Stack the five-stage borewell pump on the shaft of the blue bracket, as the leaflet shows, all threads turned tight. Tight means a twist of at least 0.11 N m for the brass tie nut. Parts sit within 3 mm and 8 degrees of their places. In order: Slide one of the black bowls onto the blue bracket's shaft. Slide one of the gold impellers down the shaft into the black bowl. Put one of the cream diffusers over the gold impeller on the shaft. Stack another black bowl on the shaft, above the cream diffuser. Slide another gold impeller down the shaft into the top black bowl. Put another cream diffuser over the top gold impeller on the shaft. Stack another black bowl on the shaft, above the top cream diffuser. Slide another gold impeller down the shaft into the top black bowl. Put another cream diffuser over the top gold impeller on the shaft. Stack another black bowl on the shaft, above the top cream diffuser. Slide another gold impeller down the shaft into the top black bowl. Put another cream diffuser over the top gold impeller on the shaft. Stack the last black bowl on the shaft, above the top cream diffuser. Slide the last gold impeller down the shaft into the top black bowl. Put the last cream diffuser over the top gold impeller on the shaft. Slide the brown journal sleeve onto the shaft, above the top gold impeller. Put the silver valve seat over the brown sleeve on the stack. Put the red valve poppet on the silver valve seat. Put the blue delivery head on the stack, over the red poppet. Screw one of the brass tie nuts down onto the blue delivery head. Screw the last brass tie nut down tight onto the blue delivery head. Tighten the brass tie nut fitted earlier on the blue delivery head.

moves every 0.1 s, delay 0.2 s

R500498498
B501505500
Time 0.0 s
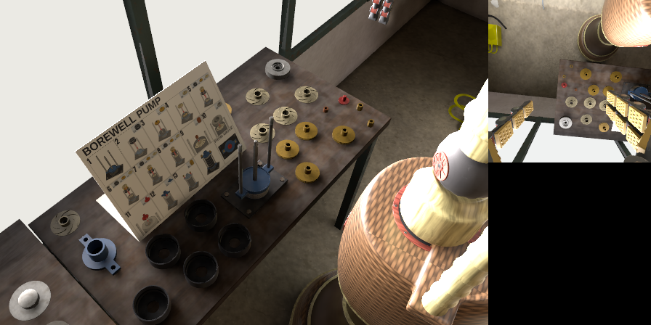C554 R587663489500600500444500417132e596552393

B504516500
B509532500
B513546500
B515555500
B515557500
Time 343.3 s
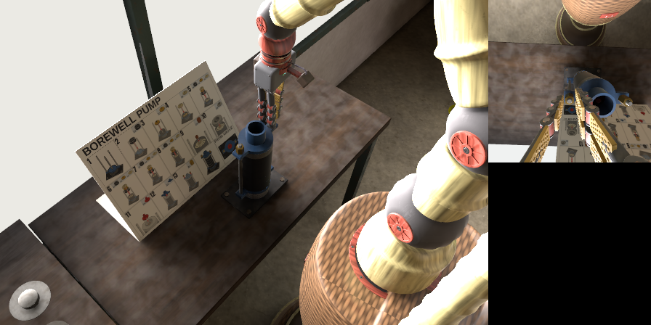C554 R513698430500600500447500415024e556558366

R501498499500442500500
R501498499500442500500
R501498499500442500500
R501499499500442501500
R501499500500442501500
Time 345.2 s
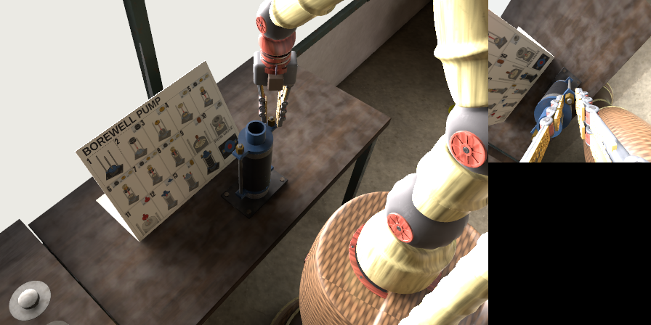C554 R513698430500600500600500500024e555558366

hold
hold
hold
hold
hold
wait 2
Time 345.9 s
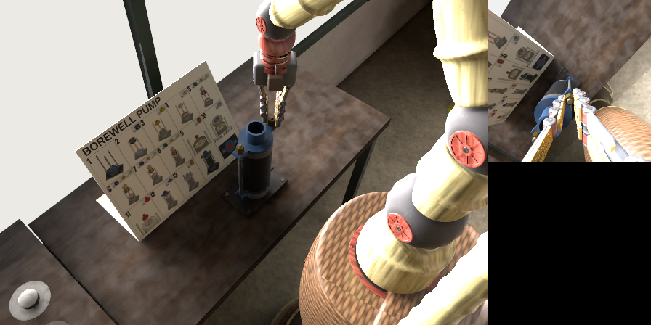C554 R513698430500600500600500500016e555558366

hold
R501498499500512500500
R501498499500533500500
R501498499500550500500
R501498499500557500500
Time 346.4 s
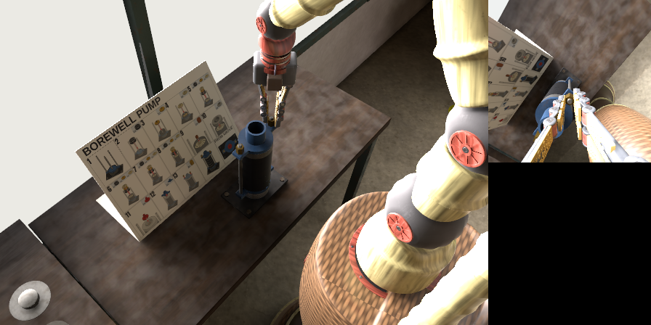C554 R513698430500600500599500489016e555558366

R501498499500558500500
R501498499500558500500
R501498499500558500500
R501498499500558500500
R500498499500558500500
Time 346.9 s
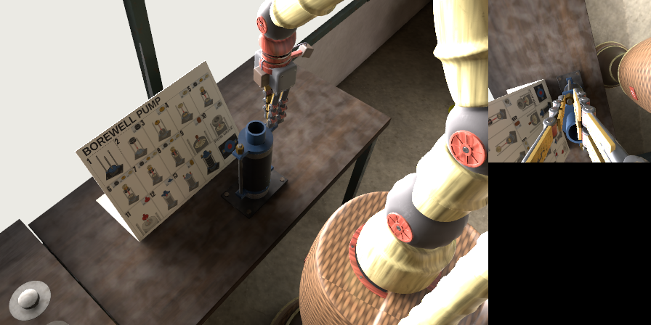C554 R513698430500600500546500411016e556558366

R500498500500558500500
R500498500500558500500
R500498500500558500500
R500498500500558500500
R500498500500558500500
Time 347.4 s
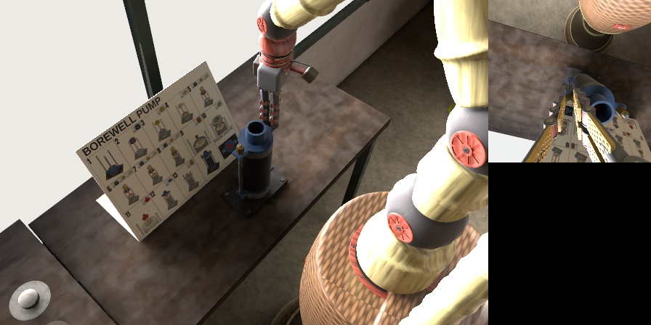C554 R513698430499600500449499414016e556558366

R500498500500558500500
R500498500500558500500
R501498500500558500500
R501498500500557500500
R501498501500557500500
